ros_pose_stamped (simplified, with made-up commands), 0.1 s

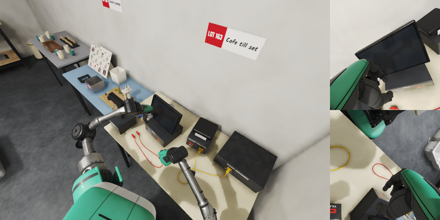R 438 188 204, 60 49 -63, -76 11 -64, 17, tips 15 24 124, 15 70 125, 6 44 74, -10 40 66, -22 39 60. L 423 425 258, 2 -2 -100, -88 -47 -1, 12, tips 15 -27 124, 15 -66 125, 6 -44 74, -10 -41 66, -21 -39 60. Base. Camera 201 -102 963, 36 57 -74, 85 -52 2
right_pose: {position: {x: 0.4379, y: 0.1878, z: 0.2039}, orientation: {x: -0.666, y: 0.611, z: -0.061, w: 0.423}}
right_gripper: {position: 0.0174}
right_thumb: {thumb_x: 0.0149, thumb_y: 0.0242, thumb_z: 0.1241}
right_index: {index_x: 0.0154, index_y: 0.0695, index_z: 0.1253}
right_middle: {middle_x: 0.0061, middle_y: 0.0439, middle_z: 0.0740}
right_ring: {ring_x: -0.0103, ring_y: 0.0403, ring_z: 0.0658}
right_little: {little_x: -0.0217, little_y: 0.0394, little_z: 0.0598}
left_pose: {position: {x: 0.4229, y: 0.4254, z: 0.2576}, orientation: {x: 0.857, y: -0.516, z: 0.010, w: 0.003}}
left_gripper: {position: 0.0125}
left_thumb: {thumb_x: 0.0152, thumb_y: -0.0274, thumb_z: 0.1241}
left_index: {index_x: 0.0150, index_y: -0.0662, index_z: 0.1253}
left_middle: {middle_x: 0.0063, middle_y: -0.0437, middle_z: 0.0744}
left_ring: {ring_x: -0.0098, ring_y: -0.0405, ring_z: 0.0659}
left_little: {little_x: -0.0213, little_y: -0.0391, little_z: 0.0596}
base: {forward: 0.0000, left: 0.0000, turn_left: 0.000}

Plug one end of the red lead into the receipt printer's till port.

right_pose: {position: {x: 0.4375, y: 0.1931, z: 0.2028}, orientation: {x: -0.667, y: 0.611, z: -0.063, w: 0.421}}
right_gripper: {position: 0.0175}
right_thumb: {thumb_x: 0.0150, thumb_y: 0.0250, thumb_z: 0.1245}
right_index: {index_x: 0.0151, index_y: 0.0693, index_z: 0.1253}
right_middle: {middle_x: 0.0058, middle_y: 0.0439, middle_z: 0.0738}
right_ring: {ring_x: -0.0104, ring_y: 0.0403, ring_z: 0.0658}
right_little: {little_x: -0.0214, little_y: 0.0394, little_z: 0.0600}
left_pose: {position: {x: 0.4225, y: 0.4309, z: 0.2552}, orientation: {x: 0.856, y: -0.516, z: 0.013, w: 0.006}}
left_thumb: {thumb_x: 0.0153, thumb_y: -0.0272, thumb_z: 0.1241}
left_index: {index_x: 0.0147, index_y: -0.0665, index_z: 0.1253}
left_middle: {middle_x: 0.0062, middle_y: -0.0437, middle_z: 0.0743}
left_little: {little_x: -0.0210, little_y: -0.0392, little_z: 0.0597}
base: {forward: -0.0006, left: 0.0028, turn_left: 0.001}
